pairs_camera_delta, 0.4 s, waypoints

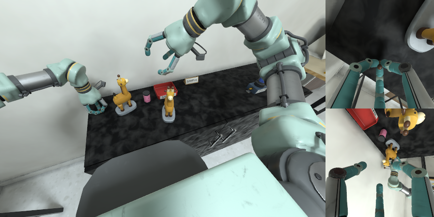R -14 -177 406, -58 22 79, -59 56 -58, 69, tips 0 -43 147, 37 21 147, -37 21 147. L -343 9 605, 0 63 78, 100 -4 3, 6, tips 0 11 146, 10 -6 145, -9 -6 146. Base. Camera 503, 0 -63 -78

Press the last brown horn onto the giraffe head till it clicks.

R: position x=+0 y=+0 z=+0 grip=+1 thumb thumb_x=+0 thumb_y=+0 thumb_z=+0 index index_x=+0 index_y=+0 index_z=+0 middle middle_x=+0 middle_y=+0 middle_z=+0 | L: position x=+33 y=-94 z=-103 rotation rx=+0.0 ry=-15.9 rz=-19.5 grip=-6 thumb thumb_x=+0 thumb_y=-5 thumb_z=-3 index index_x=-8 index_y=+4 index_z=-4 middle middle_x=+7 middle_y=+5 middle_z=-4 | base forward=+0 left=+0 turn_left=+0.0
